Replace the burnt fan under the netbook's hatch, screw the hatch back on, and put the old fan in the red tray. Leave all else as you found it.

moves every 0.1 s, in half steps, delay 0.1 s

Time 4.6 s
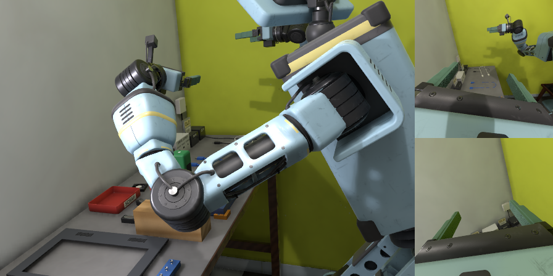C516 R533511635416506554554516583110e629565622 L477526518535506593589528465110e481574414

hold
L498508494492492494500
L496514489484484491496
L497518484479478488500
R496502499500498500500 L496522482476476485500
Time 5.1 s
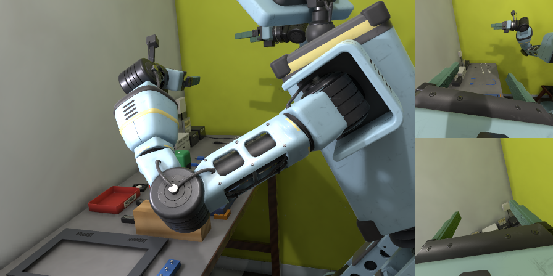C516 R533511635416506554554516583110e629565622 L476528517528512595593521470106e481572410

R476518504501492497500 L496524482475474483500
R453536503503484497495 L495522480476474485495
R435552490503476497500 L494522481476476485500
R425562473504470494500 L495522480473476484500
R425566452504468494500 L495524480473474484500
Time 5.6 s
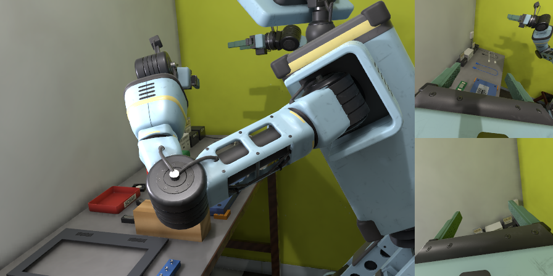C516 R522520634409507541542513590105e629566622 L475535512509531595599502490101e482563399

R430566437504468494495 L497522480476474485495
R435564425504468494500 L497522478476476485500
R440558423504470494500 L497522478476476485500
R449550431505476496500 L498520482478480486500
R461540439503480497500 L499516485482484489500
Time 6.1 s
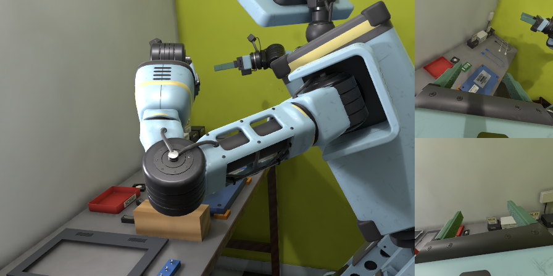C516 R504537616402512515516508598100e628561624 L474541507494551586598488514096e481554395

R466536442503480497495 L499514485484484491496
R470536443503482497500e474488511 L499514485484484491500
R471540438503482495500e461526505 L499514485482484489500
R469542432503480495500e451544500 L499514485482484489500
R469546420503476495500e447554495 L500518481481480487500
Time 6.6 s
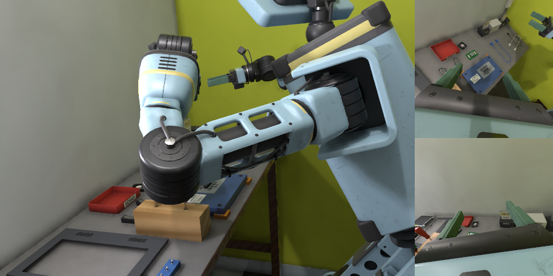C516 R495548600401515498499504600095e621558627 L474545503488565575593482531092e480550396

R470552405504472494496 L501522477477476487495
R474554399504472494500 L501522477474476486500
R478556398504472494500 L501520477476476485500
R486556397504472494500 L501520477476476485500
R493558397504472494495 L500520475474474486495
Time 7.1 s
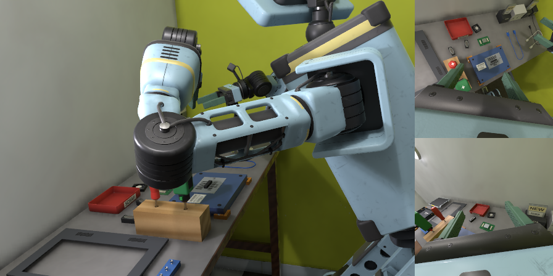C516 R488564572406521473472501596091e603574624 L474551496483583553579479557087e478544400

R501558396504472494500e461544477 L502520476473474484500
R507556401503474495500e465540478 L504522475475476483500
R510546418503478497500e471514491 L502520476476476485500
R511534439503482497500e478498499 L502520474474476486496
R507520466e487496500 L504518475474476486500e498468511
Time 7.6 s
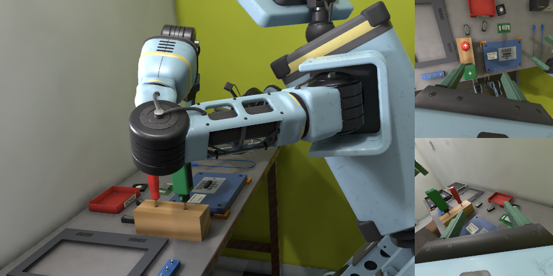C516 R489576550414525455454499589086e596581620 L475556490486594531562484577078e476541404

Re496498499 L504518475476474485500e501454502
R502500499500498500500 L504520475476474485500e503450501
L505522477476476485497e502458506
L504530482478480486500e499478511
L502536489484484489500e499488509
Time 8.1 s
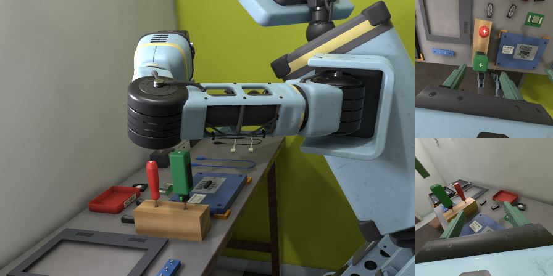C516 R490578547416526452451500587086e594580620 L476562484496600506541496591075e476530406

L502528493489490493500
hold
hold
hold
L496528501
L494556500501498502500
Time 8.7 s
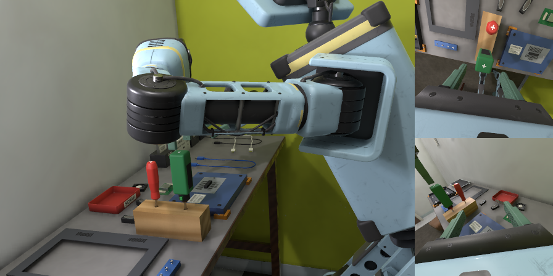C516 R490578547416526452451500587086e594580620 L476566483500600500535500594075e476529408

L494574500
L497578499
L500568500
L500548500502500499500
L500524500
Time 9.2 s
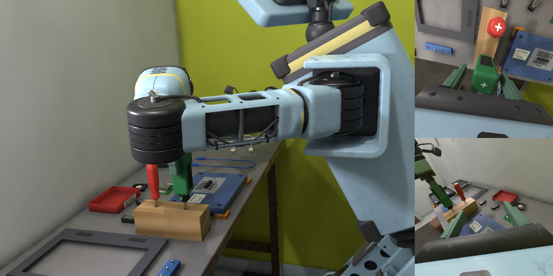C516 R489578547416526453451500587086e594580620 L475584483499600500534500594075e475538406

hold
hold
L500500500500500500460
L500500500500500500460
L500500500500500500460
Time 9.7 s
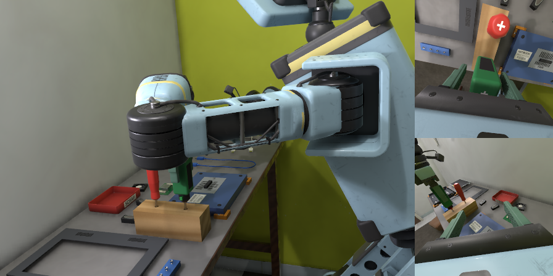C516 R490578547416526453451500587086e594580620 L475587483500600501534500594073e476540406

L500500500500500500460
L500500500500500500460
L500500500500500500490
L500500500500500500490
L500500500500500500490
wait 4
L500472500
L500444500
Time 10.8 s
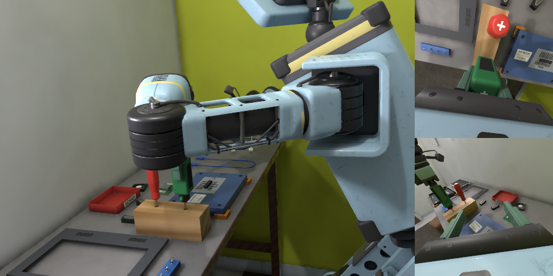C516 R489578547416526452451500587086e594580620 L475587483500600500534500594042e476540406

L499418503e500454506
L499406504
L500410519500492500500
L500426538498484501500e495446546
L500460561498474501500e493448559
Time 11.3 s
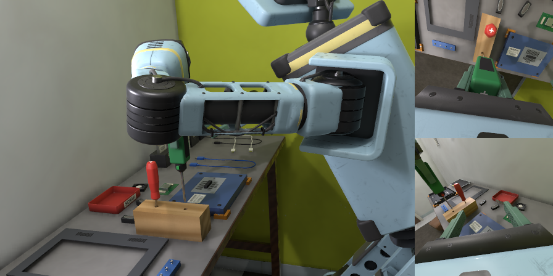C516 R489578547416526453451500587086e594580620 L475565485500600500531500595042e475529409

R500500500 L502488580501466502500e493468572
L502504586501464502500e493484580
L500508587500462500500e497488584
L500508587500462500500
L502506586501462502500
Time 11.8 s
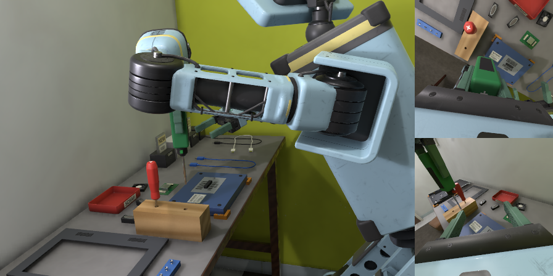C516 R489578547416526453451500587086e594580620 L476563507500600499499501600042e474521429

L504506585501464502500
L502506586503464501500
L501508584503464501500
L500508582500464500500
L502506573500468500500
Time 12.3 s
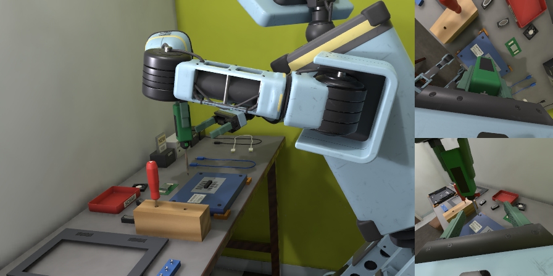C516 R489578547416526453451500587086e594580620 L476566530500600500465500594042e476520451

L502504556501476502500
L501500529501486502500
L499498509
hold
hold
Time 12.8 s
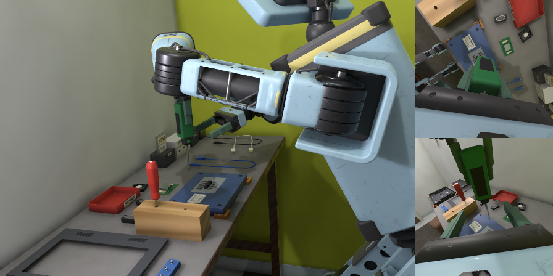C516 R489578547416526453451500587086e594580620 L476567540500600500451500587042e481521464

R477506487 L502498499
R453512474
R439516464e430520473
R438516462
R456514464
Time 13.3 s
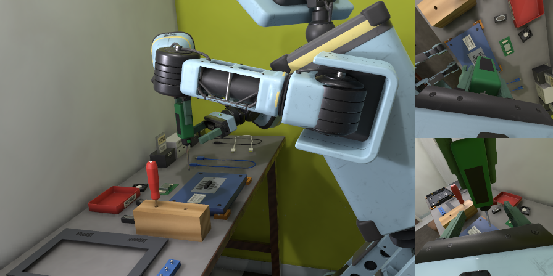C516 R479581541416526452451500587086e584584616 L476567540500600500451500587042e481521464

R481508468
R501504472
R511500475
R511500482
R505498496
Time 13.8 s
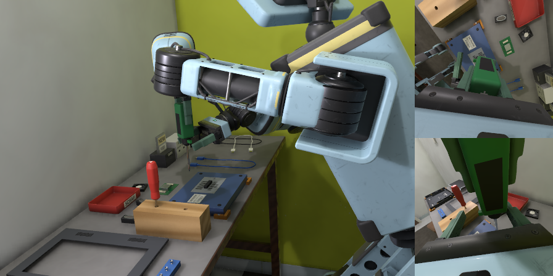C516 R476582534416526453451500587086e576589610 L476567540500600499451501587042e481521464

R505496515
R512492536500500500497
R539490552501502497500
R562490559504504492497
R562506564505508484500e569454542
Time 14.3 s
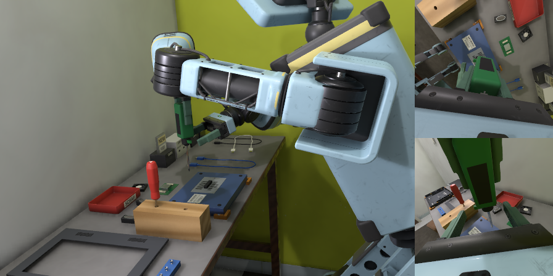C516 R482581542416527454452500588080e582585615 L476567540500600500451500587042e481521464

R548524566509512476497e556456534 L503498501500502500500
R534538564509514471500 L515502514500508500500
R528540564511516469496 L532506531500514500500
R527540562511516469500 L552506548500520500500
R527540562511514471497 L563510557500526500500
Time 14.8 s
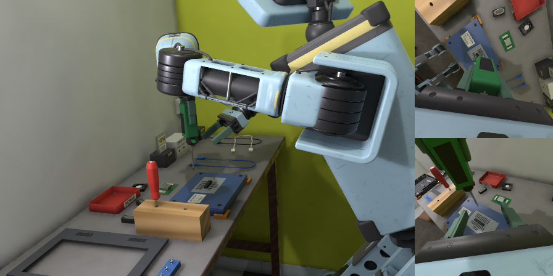C516 R493588559420550467463503593073e596573624 L481568545500600500457500590042e482521467

R529540562511514469500 L563518557500526500500
R529538560511514469496 L555524549500522500500
R527538561511516471500 L534530531500514500500
R529538560511516471500 L513532513
R526532552510512473500 L501522502
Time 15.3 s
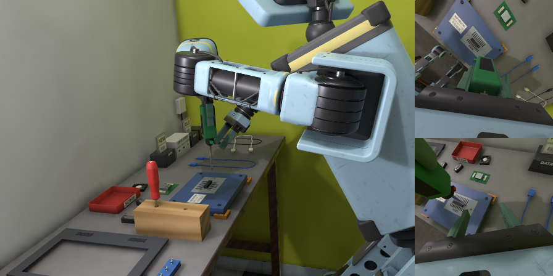C516 R501599576434573483478502597066e600565627 L494574557500600499475500597042e489524480

R520524542507510478500 L500506500502500499500
R511514521504506488500
R504504505503502495497
R500500500 L501498497
hold
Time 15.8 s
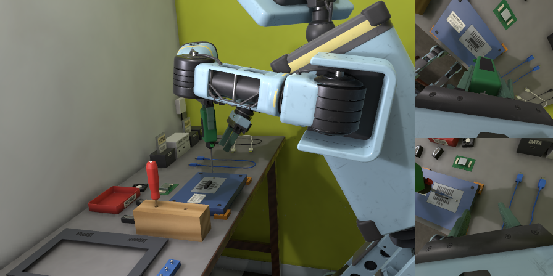C516 R505603583444582491484500599063e601563628 L494576557500600500475500597042e489526480

hold
L500498500
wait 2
L503510503
L506522504
L505522503
L503516501
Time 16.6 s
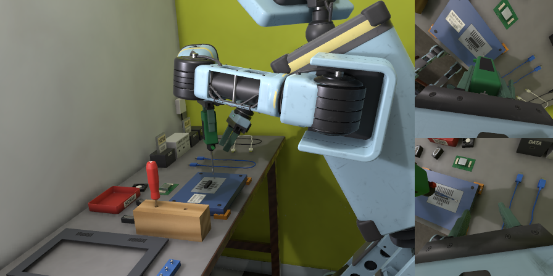C516 R505603583444582491484500599063e601563628 L495579557500600500475500597042e489527480

L502516499
L502516499
L500514500
hold
hold
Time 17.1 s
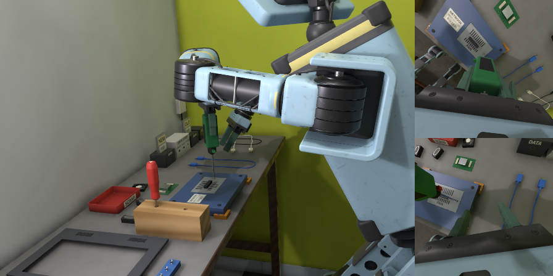C516 R505603583444582491484500599063e601563628 L495581557499600500475499597042e489528481

hold
hold
hold
hold
hold
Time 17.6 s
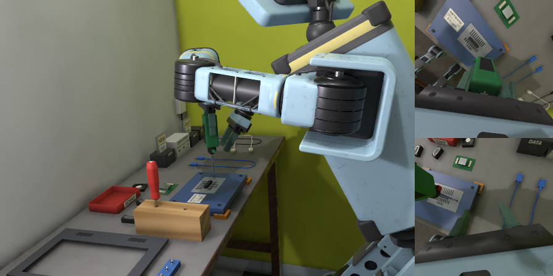C516 R505603583444582491484500599063e601563628 L495581557500600500475500597042e489528481

L500516500
hold
hold
hold
hold
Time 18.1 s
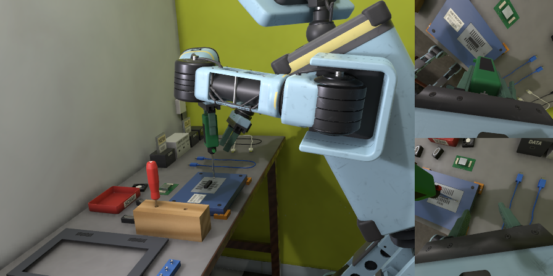C516 R505603583444582491484500599063e601563628 L495581557500600500475500597042e489528481

hold
hold
hold
hold
hold
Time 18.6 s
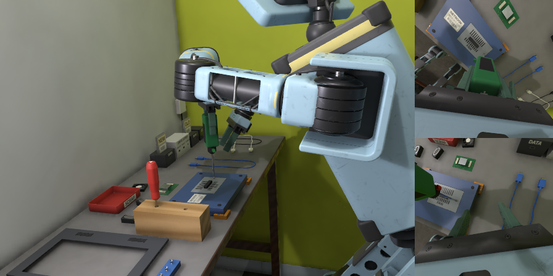C516 R505603583444582491484500599063e601563628 L495581557500600500475500597042e489528481

hold
hold
hold
hold
L500520500
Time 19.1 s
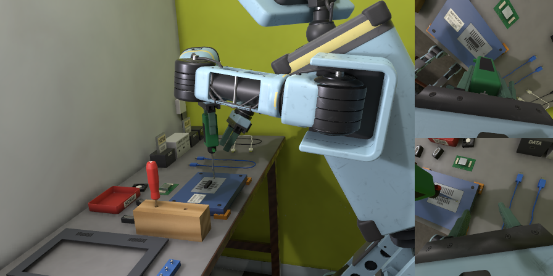C516 R505603583444582491484500599063e601563628 L495581557499600500475500597042e489528481

hold
hold
L498518501
hold
hold
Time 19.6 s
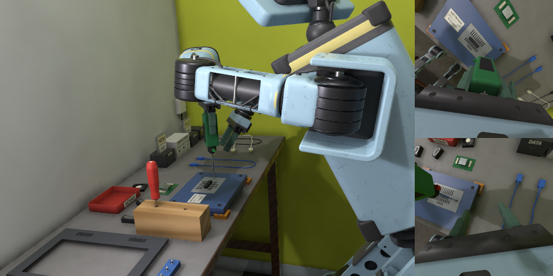C516 R505603583444582491484500599063e601563628 L495581557500600500475500597042e489528481

hold
hold
L500502500
L500486500
L499458496
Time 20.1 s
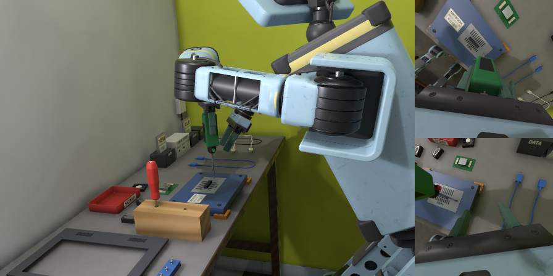C516 R505603583444582491484500599063e601563628 L495581557500600500475500597042e489528481

R499500496 L498434488500502500500
R494504475500508500500 L492444456500508500500
R487510449499518498500 L487468424499514498500
R479514425501526496500 L480484403499516498500
R474514410500530494500 L481490399499516498500
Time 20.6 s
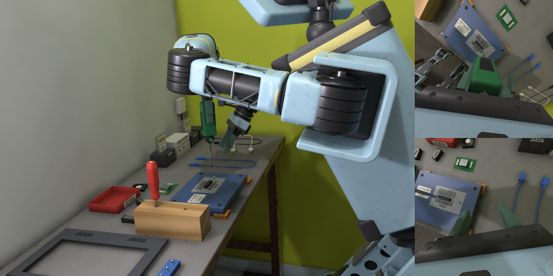C516 R503604578444582494490500600063e595568626 L494569549500600500480500598042e484522472

R474514403500532494500 L483492400497516499500
R476516405503534495500 L483494400498518501500
R476516403503534495500 L482494398500518500500
R476514405500532494500 L482494396499516498500e481498399
R480510422501526496500 L481494399499516498500
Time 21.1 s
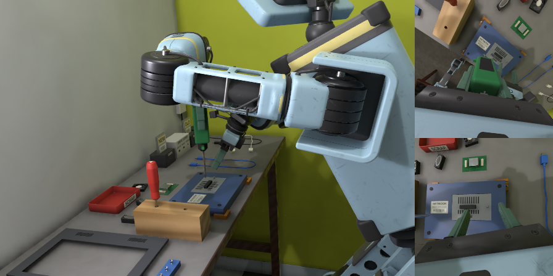C516 R496608552449585511521500598063e565585607 L489567522500600500496500600042e475522446

R488508445501520497500 L482494405499516498500
R495506472 L487494424498514501500
L492496446498510501500
R500502500 L497496472
hold
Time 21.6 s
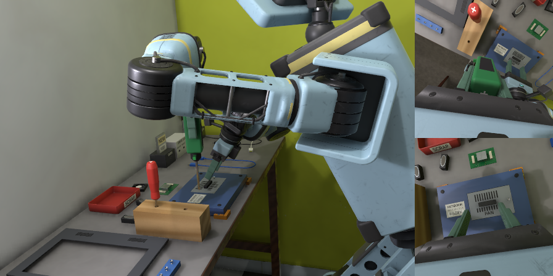C516 R493610540453586518535499594063e552589593 L484566499500600500509500600042e473523424

hold
hold
R494516508500502500500
R487532517
R485538518
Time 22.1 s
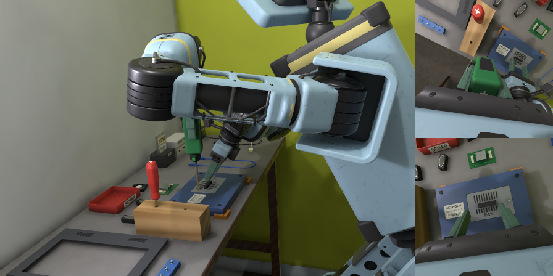C516 R492613541453586518536499593063e553589594 L484566498500600500509500600042e474523423

R486532513498502501500
R486526509
R489522506500500500500
R494514502
hold
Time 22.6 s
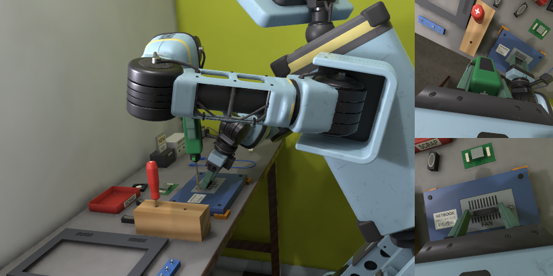C516 R488620544453587519536500593063e556591595 L484566498500600500509500600042e474523423

hold
R500500500500500500460
R500500500500500500460
R500500500500500500460
R500500500500500500460
R500500500500500500490
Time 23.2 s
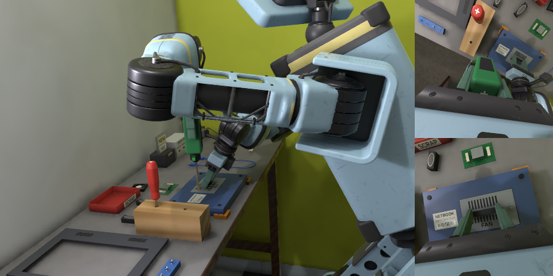C516 R488620544453587518536500593049e556591595 L484566498500600500509500600042e474523423

R500500500500500500490
R500500500500500500490
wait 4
R500492500
R502480499
R509466501
R519460506
R545470514502500499500
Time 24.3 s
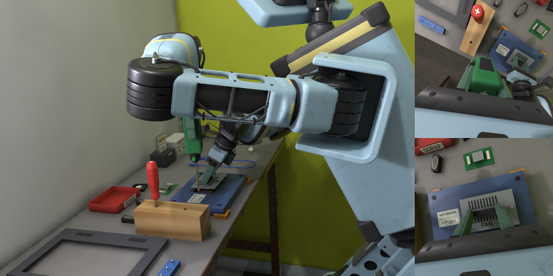C516 R490615544453586518536500593049e555590595 L484566498500600500509500600042e474523423

R573488522 L500498500
R586498528e555510532
R583502527501502497500
R564514521
R542528513504500499500
